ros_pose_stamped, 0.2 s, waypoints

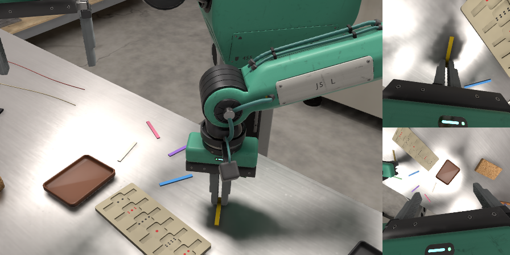R 372 -453 270, 0 1 -100, -1 -100 -1, 110. L 434 -208 14, 0 0 -100, -32 -95 0, 6. Camera 936 -347 556, -79 14 -60, 18 98 0
right_pose: {position: {x: 0.3721, y: -0.4527, z: 0.2704}, orientation: {x: -1.000, y: 0.003, z: -0.002, w: 0.006}}
right_gripper: {position: 0.1100}
left_pose: {position: {x: 0.4343, y: -0.2081, z: 0.0136}, orientation: {x: -0.987, y: 0.163, z: 0.000, w: 0.001}}
left_gripper: {position: 0.0058}

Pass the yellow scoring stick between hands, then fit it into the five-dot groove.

right_pose: {position: {x: 0.3765, y: -0.4452, z: 0.2692}, orientation: {x: -0.999, y: 0.021, z: -0.025, w: 0.038}}
left_pose: {position: {x: 0.4334, y: -0.2084, z: 0.0226}, orientation: {x: -0.988, y: 0.158, z: -0.002, w: 0.000}}
left_gripper: {position: 0.0000}
